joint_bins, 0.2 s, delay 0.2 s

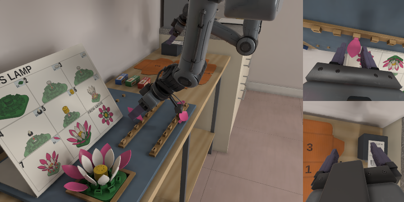R joints -5 3 -1 123 29 -80 -51, 493 -309 133, 60 -11 -79, 27 -90 33, 94. L joints 47 99 -125 129 34 -28 72, 272 446 56, 67 6 -74, -8 100 0, 43. Torso joints 436. Base. Camera -158 1121 512, 43 -78 -46, -88 -48 0

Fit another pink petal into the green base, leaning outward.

128 128 128 128 128 128 128 255 137 129 155 129 57 124 167 126 128 128 128 128
